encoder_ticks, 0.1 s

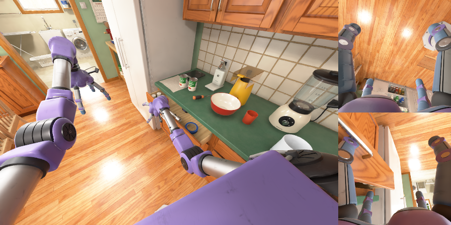R joints 30 -6 70 18 -75 -21, 813 -194 98, 60 4 -80, 57 67 47, 195, tips 0 -110 179, 110 0 179, 0 109 179, -109 0 179. L joints 74 -6 40 59 -154 149, 779 202 374, -1 7 -100, -17 -98 -7, 195, tips 0 110 179, 110 0 179, 0 -110 179, -110 0 179. Camera 95 -32 791, 66 -28 -70, -39 -92 0
2391,1985,2847,2248,1198,1814,195,0,-110,179,110,0,179,0,109,179,-109,0,179,2895,1978,2500,2716,298,3739,195,0,110,179,110,0,179,0,-110,179,-110,0,179

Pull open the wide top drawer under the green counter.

2438,1936,2788,2229,1137,1937,184,0,-104,181,109,0,179,0,109,179,-109,0,179,2895,1978,2500,2716,298,3738,195,0,110,179,110,0,179,0,-110,179,-110,0,179
